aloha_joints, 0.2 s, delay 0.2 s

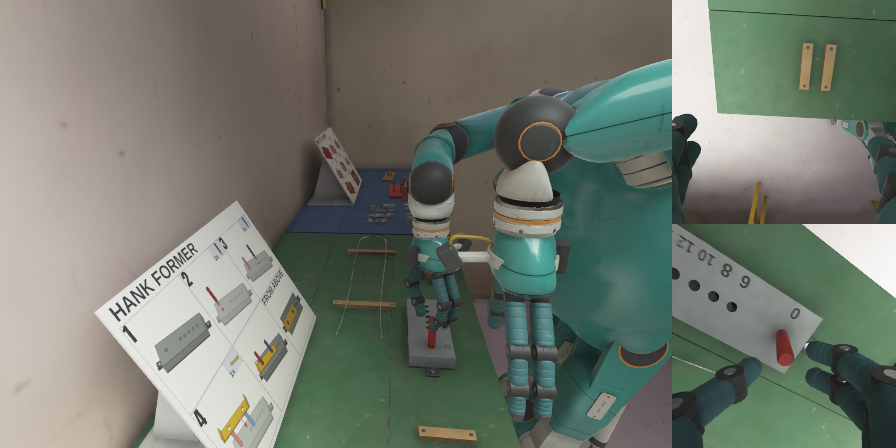R joints 99 -11 -72 55 -97 84 139, 346 255 93, -3 6 -100, -58 81 7, 33, tips 0 -26 145, 12 25 147, -12 24 147. L joints 74 123 -75 117 -72 75 -79, 284 509 203, -1 0 -100, 0 -100 0, 126, tips 0 75 145, 12 -74 147, -12 -74 147. Torso joints 477. Base. Camera 410 913 494, 14 -93 -33, -99 -14 -3
[1.283, 2.149, -1.311, 2.048, -1.248, 1.304, -1.379, 1.00, 0.000, 0.075, 0.145, 0.012, -0.074, 0.147, -0.012, -0.074, 0.147, 1.725, -0.186, -1.258, 0.967, -1.694, 1.472, 2.433, 0.27, 0.000, -0.026, 0.145, 0.012, 0.025, 0.147, -0.012, 0.024, 0.147, 0.477, 0.000, 0.000, 0.000]

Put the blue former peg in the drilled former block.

[1.283, 2.149, -1.311, 2.048, -1.249, 1.304, -1.378, 1.00, 0.000, 0.075, 0.145, 0.012, -0.074, 0.147, -0.012, -0.074, 0.147, 1.713, 0.056, -1.221, 1.351, -1.655, 1.553, 2.577, 0.27, 0.000, -0.026, 0.145, 0.012, 0.025, 0.147, -0.012, 0.024, 0.147, 0.477, 0.000, 0.000, 0.000]
